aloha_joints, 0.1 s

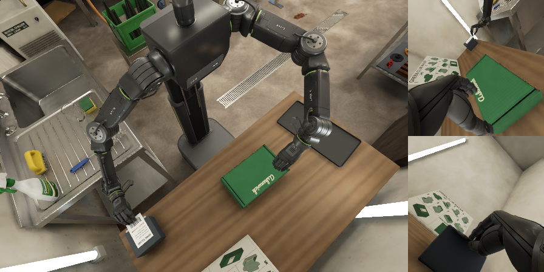R joints -32 54 -4 51 41 70 29, 307 -615 80, 88 -5 -47, 47 -2 88, 0, tips 13 32 104, 18 42 105, 3 43 105, -11 41 102, -23 40 92. L joints 80 23 -98 70 -66 52 120, 559 19 161, 6 3 -100, 8 100 3, 68, tips 12 1 104, 18 -79 105, 3 -80 105, -10 -80 102, -23 -79 90. Torso joints 859. Base. Camera 584 -332 945, -38 21 -90, 65 75 -10
[1.397, 0.397, -1.704, 1.222, -1.149, 0.909, 2.086, 0.84, 0.012, 0.001, 0.104, 0.018, -0.079, 0.105, 0.003, -0.080, 0.105, -0.010, -0.080, 0.102, -0.023, -0.079, 0.090, -0.559, 0.945, -0.068, 0.892, 0.709, 1.230, 0.501, 0.00, 0.013, 0.032, 0.104, 0.018, 0.042, 0.105, 0.003, 0.043, 0.105, -0.011, 0.041, 0.102, -0.023, 0.040, 0.092, 0.859, 0.000, 0.000, 0.000]

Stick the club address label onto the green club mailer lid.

[1.396, 0.397, -1.704, 1.221, -1.148, 0.910, 2.085, 0.84, 0.012, 0.002, 0.104, 0.018, -0.079, 0.105, 0.003, -0.080, 0.105, -0.010, -0.079, 0.102, -0.023, -0.081, 0.090, -0.630, 1.060, -0.177, 0.990, 0.923, 1.243, 0.417, 0.00, 0.014, 0.043, 0.100, 0.017, 0.037, 0.103, 0.004, 0.041, 0.104, -0.010, 0.039, 0.101, -0.023, 0.041, 0.092, 0.859, 0.000, 0.000, 0.000]
